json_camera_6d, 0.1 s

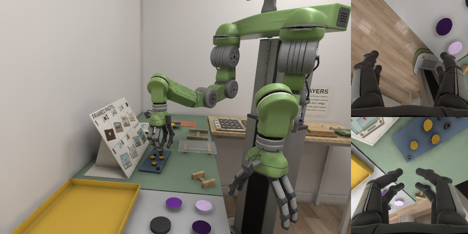R -58 120 897, 3 98 21, 64 -18 75, 26, tips 18 -21 147, 18 21 146, -18 21 147, -18 -20 146. L 212 216 540, -4 97 25, -60 -22 77, 126, tips 18 74 147, 18 -74 147, -18 -74 147, -18 74 147. Base. Camera 478, 4 -97 -26
{"right": {"position": [-0.058, 0.120, 0.897], "rotation": [-0.770, -0.114, 0.628, 0.638, -0.184, 0.748], "gripper": 0.026, "thumb": [0.018, -0.021, 0.147], "index": [0.018, 0.021, 0.146], "middle": [-0.018, 0.021, 0.147], "ring": [-0.018, -0.020, 0.146]}, "left": {"position": [0.212, 0.216, 0.540], "rotation": [-0.800, 0.122, -0.587, -0.598, -0.225, 0.769], "gripper": 0.126, "thumb": [0.018, 0.074, 0.147], "index": [0.018, -0.074, 0.147], "middle": [-0.018, -0.074, 0.147], "ring": [-0.018, 0.074, 0.147]}, "base": [0.000, 0.000, 0.000]}

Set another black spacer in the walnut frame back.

{"right": {"position": [-0.060, 0.153, 0.906], "rotation": [-0.771, -0.118, 0.626, 0.637, -0.177, 0.751], "gripper": 0.027, "thumb": [0.018, -0.021, 0.147], "index": [0.018, 0.022, 0.147], "middle": [-0.018, 0.021, 0.147], "ring": [-0.018, -0.021, 0.146]}, "left": {"position": [0.212, 0.216, 0.540], "rotation": [-0.800, 0.122, -0.587, -0.599, -0.225, 0.769], "gripper": 0.126, "thumb": [0.018, 0.074, 0.147], "index": [0.018, -0.074, 0.147], "middle": [-0.018, -0.074, 0.147], "ring": [-0.018, 0.074, 0.147]}, "base": [0.000, 0.000, 0.000]}
